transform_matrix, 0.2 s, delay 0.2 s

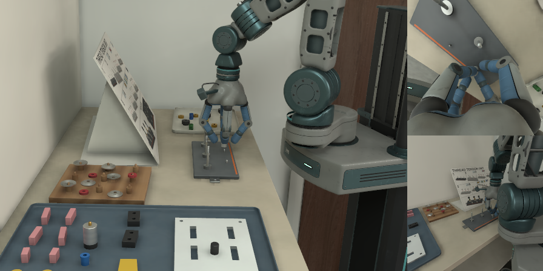R 341 -65 52, 0 0 -100, -31 -95 0, 0, tips 0 -6 156, 26 0 157, 0 10 157, -26 0 157. Base. Camera 872 1170 504, -34 -89 -32, -94 34 4
matrix: 0.951 -0.310 -0.002 0.341 -0.310 -0.951 -0.004 -0.065 -0.001 0.005 -1.000 0.052; gripper: 0.000; thumb: 0.000 -0.006 0.156; index: 0.026 0.000 0.157; middle: 0.000 0.010 0.157; ring: -0.026 0.000 0.157
base: 0.000 0.000 0.000

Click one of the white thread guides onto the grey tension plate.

matrix: 0.951 -0.310 -0.002 0.337 -0.310 -0.951 -0.004 -0.065 -0.001 0.005 -1.000 0.046; thumb: 0.000 0.000 0.152; index: 0.027 0.000 0.157; middle: 0.000 -0.001 0.151; ring: -0.027 0.000 0.157
